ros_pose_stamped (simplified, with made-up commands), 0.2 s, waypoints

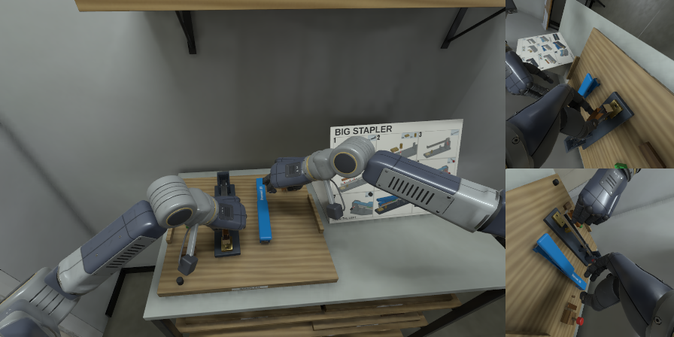R 563 -29 151, 50 3 -87, -5 100 0, 29, tips 15 25 124, 24 69 126, 6 68 125, -10 41 66, -21 39 60. L 452 112 109, 41 26 -88, -25 95 17, 2, tips 15 -34 124, 16 -57 125, 7 -45 63, -10 -42 56, -22 -42 50. Base. Camera 118 8 610, 75 7 -66, 10 -100 0
right_pose: {position: {x: 0.5629, y: -0.0295, z: 0.1512}, orientation: {x: -0.025, y: 0.966, z: 0.008, w: 0.259}}
right_gripper: {position: 0.0286}
right_thumb: {thumb_x: 0.0151, thumb_y: 0.0248, thumb_z: 0.1242}
right_index: {index_x: 0.0238, index_y: 0.0686, index_z: 0.1257}
right_middle: {middle_x: 0.0060, middle_y: 0.0683, middle_z: 0.1249}
right_ring: {ring_x: -0.0097, ring_y: 0.0405, ring_z: 0.0657}
right_little: {little_x: -0.0210, little_y: 0.0391, little_z: 0.0597}
left_pose: {position: {x: 0.4519, y: 0.1120, z: 0.1085}, orientation: {x: -0.104, y: 0.963, z: 0.113, w: 0.223}}
left_gripper: {position: 0.0021}
left_thumb: {thumb_x: 0.0153, thumb_y: -0.0340, thumb_z: 0.1239}
left_index: {index_x: 0.0161, index_y: -0.0570, index_z: 0.1254}
left_middle: {middle_x: 0.0067, middle_y: -0.0452, middle_z: 0.0629}
left_ring: {ring_x: -0.0104, ring_y: -0.0425, ring_z: 0.0559}
left_little: {little_x: -0.0219, little_y: -0.0419, little_z: 0.0505}
base: {forward: 0.0000, left: 0.0000, turn_left: 0.000}

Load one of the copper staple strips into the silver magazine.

right_pose: {position: {x: 0.5628, y: -0.0294, z: 0.1512}, orientation: {x: -0.024, y: 0.966, z: 0.008, w: 0.259}}
right_thumb: {thumb_x: 0.0148, thumb_y: 0.0243, thumb_z: 0.1242}
right_index: {index_x: 0.0238, index_y: 0.0687, index_z: 0.1257}
right_middle: {middle_x: 0.0060, middle_y: 0.0682, middle_z: 0.1248}
right_ring: {ring_x: -0.0098, ring_y: 0.0404, ring_z: 0.0656}
right_little: {little_x: -0.0216, little_y: 0.0392, little_z: 0.0591}
left_pose: {position: {x: 0.4530, y: 0.1134, z: 0.1010}, orientation: {x: -0.095, y: 0.964, z: 0.097, w: 0.228}}
left_gripper: {position: 0.0000}
left_thumb: {thumb_x: 0.0169, thumb_y: -0.0451, thumb_z: 0.1203}
left_index: {index_x: 0.0178, index_y: -0.0470, index_z: 0.1218}
left_middle: {middle_x: 0.0066, middle_y: -0.0447, middle_z: 0.0630}
left_ring: {ring_x: -0.0106, ring_y: -0.0427, ring_z: 0.0558}
left_little: {little_x: -0.0215, little_y: -0.0419, little_z: 0.0503}
